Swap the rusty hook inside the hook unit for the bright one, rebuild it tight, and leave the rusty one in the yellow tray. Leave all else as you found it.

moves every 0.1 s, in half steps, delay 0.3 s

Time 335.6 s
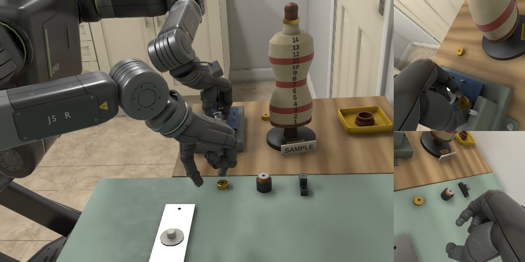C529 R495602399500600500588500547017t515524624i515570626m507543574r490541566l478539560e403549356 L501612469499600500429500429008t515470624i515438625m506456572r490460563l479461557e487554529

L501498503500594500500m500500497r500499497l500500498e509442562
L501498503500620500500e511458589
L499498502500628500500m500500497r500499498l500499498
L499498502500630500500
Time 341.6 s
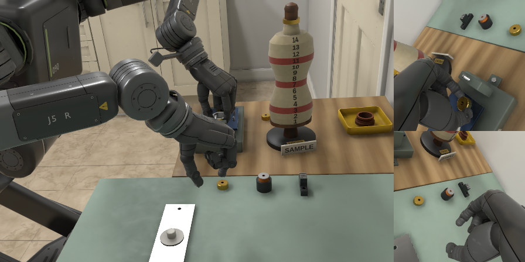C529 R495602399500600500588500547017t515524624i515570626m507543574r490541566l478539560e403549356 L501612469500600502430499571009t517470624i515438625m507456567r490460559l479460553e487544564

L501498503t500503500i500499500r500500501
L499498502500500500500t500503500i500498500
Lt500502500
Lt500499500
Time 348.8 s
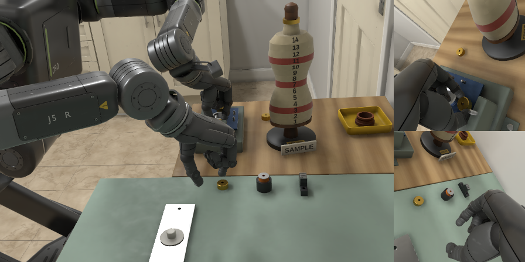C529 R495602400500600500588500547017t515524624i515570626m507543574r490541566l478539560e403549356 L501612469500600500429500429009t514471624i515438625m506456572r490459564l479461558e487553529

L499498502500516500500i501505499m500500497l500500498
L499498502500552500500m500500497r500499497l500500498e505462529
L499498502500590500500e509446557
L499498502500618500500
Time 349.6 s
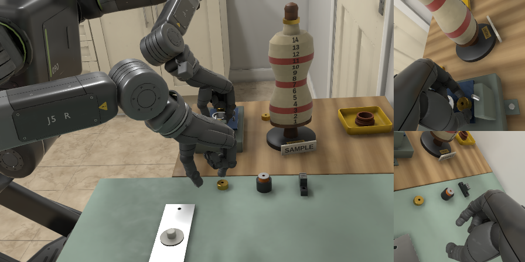C529 R495602399500600501588500547017t515524624i515570626m507543574r490541566l478539560e403549356 L501613469500600501400500492010t515471624i516438625m506456566r491459558l479460553e489545543

L498498503498616499500t499491498i501510497r499499498l500499499
L498498503499594502500t499495499i500506499r500500499
L501498503499564502500t500501500i500501500m500500501r501500501l500501501
Lt500502500i501500500
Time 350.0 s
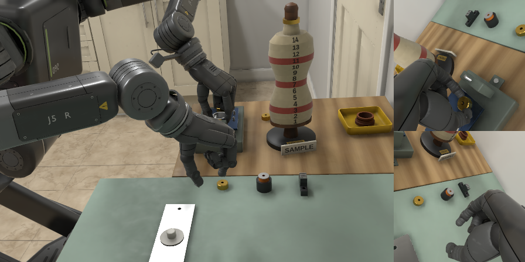C529 R495601399500600501588500547017t515524624i515570626m507543574r490541566l478539560e403549356 L501612469500600501425500567009t516470624i516438625m506456565r490458557l478459552e487544563

L501498503497502501500t500503500i501499500r500500501
L499500502500470500500
L499500502500432500500
L497498501500398500500t500499500i500500499
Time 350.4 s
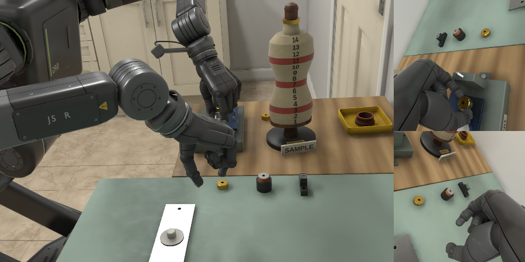C529 R495602399500600500588500547017t515524624i515570626m507543574r490541566l478539560e403549356 L501612469500600500446500584012t516472624i516436626m506456565r491458558l478460553e487544567

L498496499498380499500
L500496500500372500500e510512393
L499498502500370500500t500499500
L499498502501368498500e497518380
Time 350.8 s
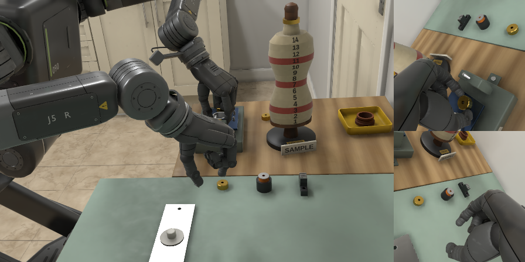C529 R495602399500600500588500547017t515524624i515570626m507543574r490541566l478539560e403549356 L501613469499600500410499544012t516473624i516435625m506456566r490458558l478460553e488547558

L499498502501370498500
L499496502503382499500t499501501i499501501m500501509r500502508l501501506
L498496503502416501500i499502501
L496498502502456501500t499501500i499503500
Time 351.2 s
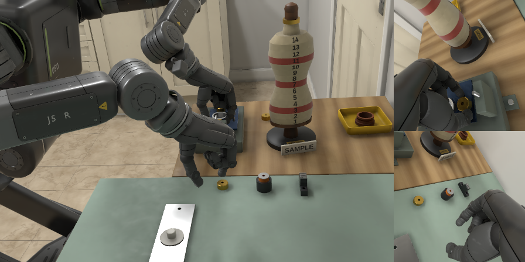C529 R495602399500600500588500547017t515524624i515570626m507543574r490541566l478539560e403549356 L501613469500600499407499462012t516473624i516436625m506456566r490458558l478460553e489551537

L496498502500492500500i500506500l500500502
L497498501501522498500i501506500
L499498502500566500500t501495499i501505498e507460538
L499498502500604500500t501489498i501509496m500500497r500499498l500500498
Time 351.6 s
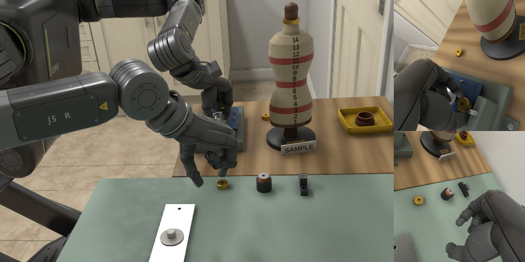C529 R495602400500600500588500547017t515524624i515570626m507543574r490541566l478539560e403549356 L501612469500600500428499431011t514473624i515437626m506457574r490460566l479461559e487555530

L497498501500624500500t501487497i502511495r500500497l501500497
L496498502500628500500t500491498i501508497m500500497
L498498503500630500500t500491498i501510497m500500497r500500497l501499497
L498496503500628500500t501490498i502511497m500500497r500500497e494492612
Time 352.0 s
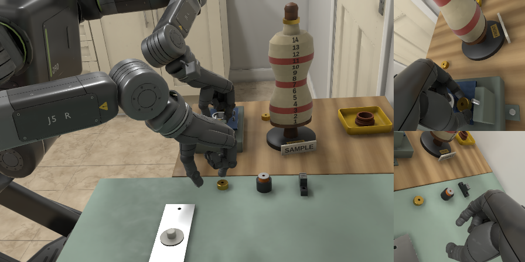C529 R495602399500600501588500547017t515524624i515570626m507543574r490541566l478539560e403549356 L501613469500600500402500480009t515471624i515439625m506457572r490460565l479461558e489548541

L498496503498622499500t500488497i502513496m500500497r500500497l500500498
L498498503499612502500t500489497i502512496m500500498r500500498l500500498e487488574
L501498503497584501500t500496499i501505499m499500500r500499500l500500499
L501496503497550501500t500501500i500500499m500500502r500500502l500500501
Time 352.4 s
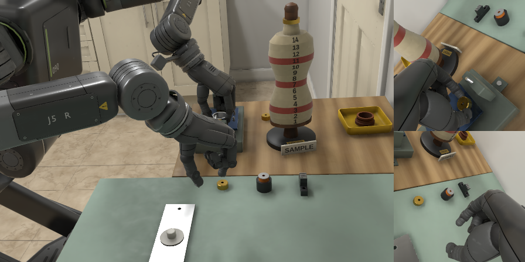C529 R495602399500600500588500547017t515524624i515570626m507543574r490541566l478539560e403550356 L501613469500600501418499558008t516470624i515438625m506456569r490460561l479460555e488547561

L501498503497516501500t500502500i500499500r500500502
L501498503500492500500t499502500i500499500
L499498502500454500500t499502500i500499500
L499498502502418501500
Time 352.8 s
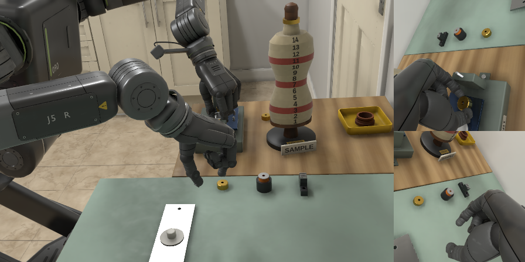C529 R495602399500600500588500547017t515524624i515570626m507543574r490541566l478539560e403549356 L501613469500600500447500585010t516472624i515436625m506456570r490460562l479460555e487546567

L497498501500390500500
L500498500500376500500t500499500
L499498502499370497500t500499500i500499500l501500501e509516388
L499498502501370498500m500500502r500500502l500500502
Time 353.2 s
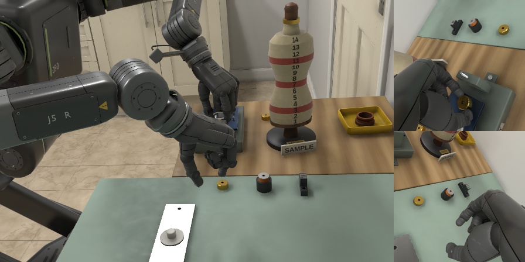C529 R495602400500600500588500547017t515524624i515570626m507543574r490541566l478539560e403549356 L501613469499600501416499554013t516473624i515435625m507456570r490460562l479460555e488548561

L499498502501370498500e494508381
L497498501502370501500t499500500m500500504r500500503l500500503e486504386
L498496503503394499500i500504500
L496496502502432501500
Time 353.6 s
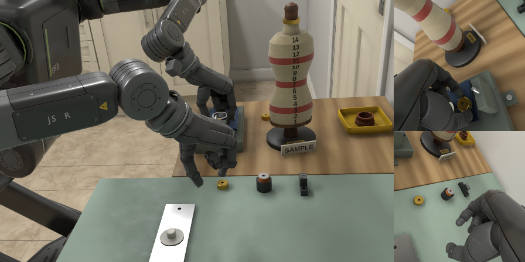C529 R495602399500600500588500547017t515524624i515570626m507543574r490541566l478539560e403549356 L501613469500600499403499474013t515473624i516434625m507456572r491460564l479461557e489551540

L498498503i500505500
L499498502500502500500t501499500i500501500
L499498502500540500500t502494499i501506498m500500499e505474519
L499498502500582500500t502489498i501510497m500500497r500500497l500500497e509456550
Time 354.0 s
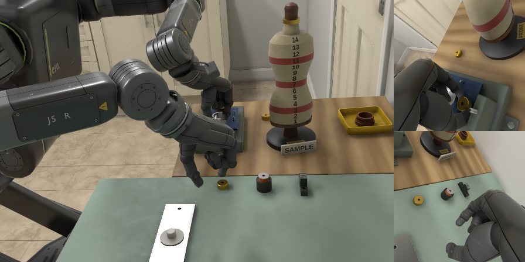C529 R495602399500600500588500547017t515524624i515570626m507543574r490541566l478539560e403549356 L501612469500600500428500431011t513473624i516437626m507456575r491460566l479461559e487553529

L499498502500614500500t501494499i501506498
L498498503500628500500t500494499m500500497e508466601
L498498503500630500500t500493498i501506498m500500497r500500497l501499498
L498498503500630500500t499492498i501508498m500500497l501499498e497484616
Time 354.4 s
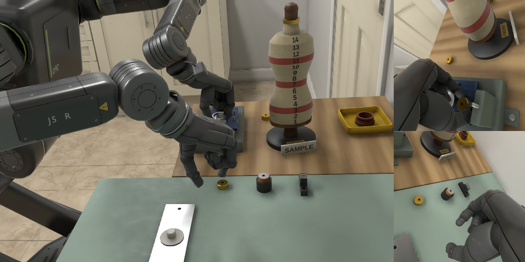C529 R495602399500600500588500547017t515524624i515570626m507543574r490541566l478539560e403550356 L501613469499600500405500467009t515471624i515438625m507456572r491460563l479461557e488547537

L498498503498624499500t499490497i501510497m500500497r499500497l501499498
L498498503497618501500t499490497i502511497m500500497r499500497l500500498e488492587
L498498503497600501500t499493498i501508498m500500499r500500499l500500499
L501498503497570501500t500499500i501502500m500500501r500500501l500500501
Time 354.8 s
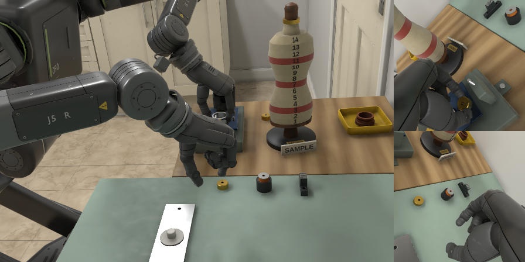C529 R495601399500600501588500547017t515524624i515570626m507543574r490541566l478539560e403549356 L501613469500600501413499548009t516471624i515438625m507456569r490460561l479460554e488543558

L501498503498538499500t500502501i500499500m500500502r501500502
L501498503500516500500t500502500
Lt500502500i500499500
hold
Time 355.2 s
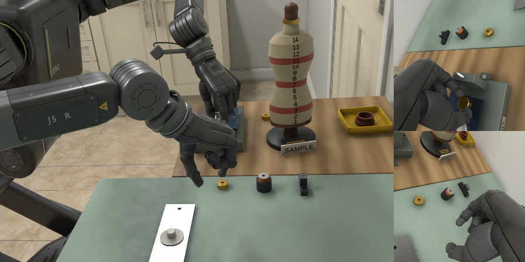C529 R495602399500600500588500547017t515524624i515570626m507543574r490541566l478539560e403550356 L501613469500600500447500585010t516471624i516436626m507456569r490460560l479460554e486542566

hold
Lt500499500i500499499
Lt500499500
hold
Li499499500
Li499499500
hold
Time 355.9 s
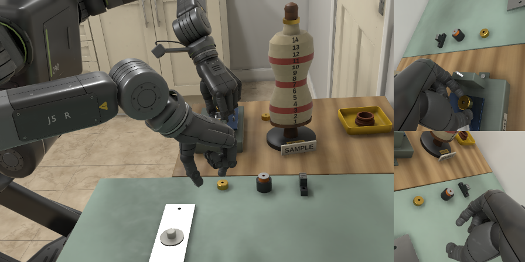C529 R495602399500600500588500547017t515524624i515570626m507543574r490541566l478539560e403550356 L501613469500600500448500586012t516472624i515436625m507456569r491460561l479459555e486542567

hold
L497500501500492500500i500498500
L497500501500480500500
L497500501500446500500i500498501
L499498502502412501500
L498498499500384500500t499501500m500500502r499500501l500500501
L500496500501374498500r499500502l500500502
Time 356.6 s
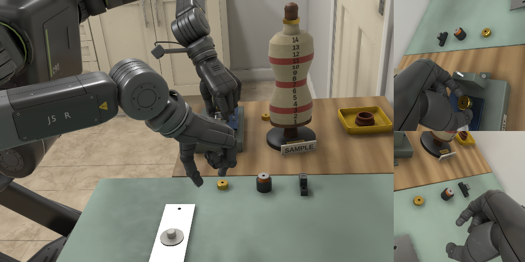C529 R495602399500600500588500547017t515524624i515570626m507543574r490541566l478539560e403550356 L501613469500600500442500581012t516472624i515435625m507456569r491460561l479459555e487543565

L499496502501370498500l500501502e505512386
L501496503501370498500r500500502
L499498502501370498500m500500501e492520384
L496500502501372498500t500498500i500503500m499500503r500500503l500501503
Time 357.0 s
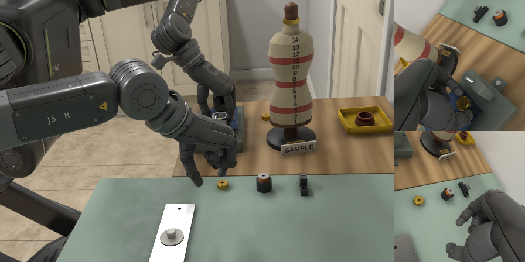C529 R495602399500600500588500547017t515524624i515570626m507543574r490541566l478539560e403549356 L501613469499600500403499522013t516473624i515433626m507456571r490460562l479460556e489547549

L496498502503400499500t499495500i500506500e488542424
L498498503502440501500i500506500
L498498503500480500500t500496500i500502499
L498498503500508500500t502496499i501506498
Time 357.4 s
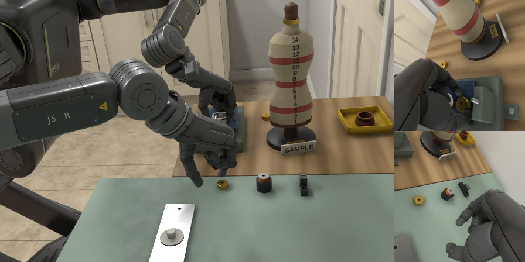C529 R495602399500600500588500547017t515524624i515570626m507543574r490541566l478539560e403549356 L501613469500600500418500443012t516472624i515435626m506456573r490460565l479461558e487552531

L499498502500548500500t502490497i502511496m500500497r500500498l501499498e505462526
L499498502500590500500i502512497r500500497e509444557
L499496502500618500500t500495498i501507498m500500497l501500497
L498498503500628500500m500500497r500500497l500500497
